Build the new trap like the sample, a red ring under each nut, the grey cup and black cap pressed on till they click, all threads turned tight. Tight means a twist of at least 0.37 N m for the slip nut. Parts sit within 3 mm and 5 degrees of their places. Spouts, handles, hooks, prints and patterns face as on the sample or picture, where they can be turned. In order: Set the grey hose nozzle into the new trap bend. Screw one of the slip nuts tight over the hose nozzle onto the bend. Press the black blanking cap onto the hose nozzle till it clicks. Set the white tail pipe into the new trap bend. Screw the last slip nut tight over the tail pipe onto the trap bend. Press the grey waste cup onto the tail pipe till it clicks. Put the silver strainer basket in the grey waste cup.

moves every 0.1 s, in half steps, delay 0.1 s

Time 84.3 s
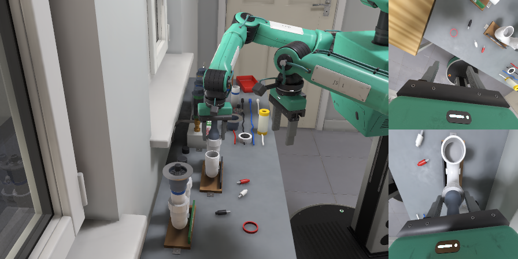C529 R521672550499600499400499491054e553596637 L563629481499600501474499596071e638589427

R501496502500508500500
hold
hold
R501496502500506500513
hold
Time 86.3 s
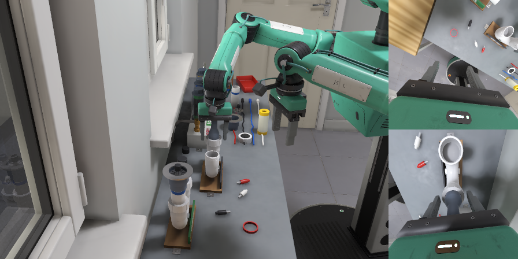C529 R521672550499600500400499495067e553596636 L563629481499600501473499596071e638589427

hold
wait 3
R503498501500460500500
R503498501500420500500
R502498504500408500500
R502498504500406500500
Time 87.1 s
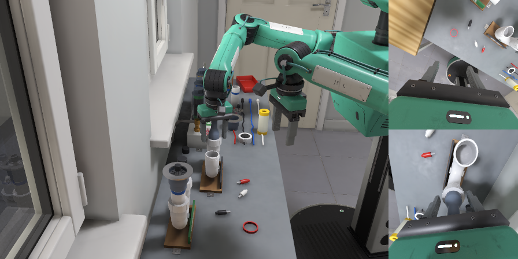C529 R521671550500600499409499457067e553598637 L563629481499600501473499596071e638589427

R501498502500406500500
R503498501500406500500
R503498503500406500500e498508494
R501498502500406500500
R501498502500406500500
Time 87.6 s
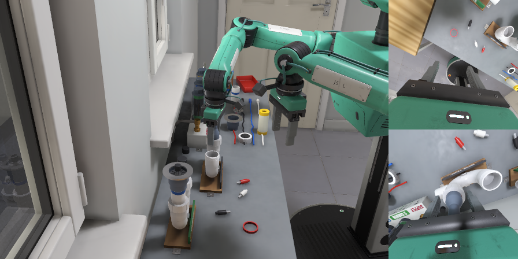C529 R521671550500600500477500403067e552601638 L563629481499600501474499596071e638590427

R503500501500406500500
R503498503500408500500
R502496504500408500500
R501498502500406500500
R503496501500412500500
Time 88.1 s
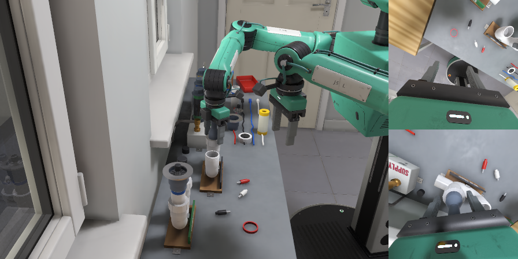C529 R521671550500600500561500421067e551604638 L563629481499600501473499596071e638590427

R503480501500446500500
R501458502
R501430502
R503410503500500500500
R500404504
